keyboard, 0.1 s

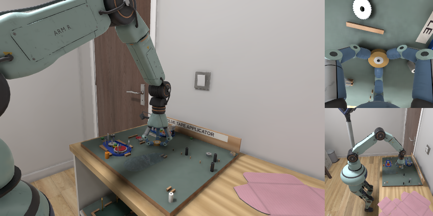R -10 338 724, -1 100 -1, 88 1 48, 34, tips 0 -26 132, 21 12 132, -21 12 132. Base. Camera 357, 1 23 97, 100 -4 0

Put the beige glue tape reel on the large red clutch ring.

> r11 x15
